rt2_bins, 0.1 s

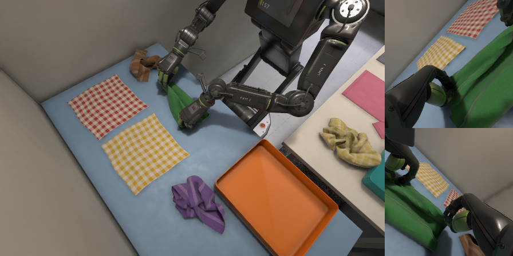R 520 -164 70, 32 0 -95, 93 17 31, 0, tips 17 45 121, 23 56 124, 6 54 123, -10 43 56, -22 42 51. L 554 30 13, 3 0 -100, -97 22 -3, 5, tips 16 -40 121, 23 -60 123, 6 -60 123, -9 -40 59, -21 -40 53. Base. Camera 869 363 830, -34 -32 -88, -76 65 5

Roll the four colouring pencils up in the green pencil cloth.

0 128 128 128 128 128 128 255 128 128 128 128 128 128 128 128 128 128 128 128 128 128 128 128 128 128 128 128 128 253 128 126 128 128 128 128 128 129 128 128 128 128 128 128 128 128 128 128
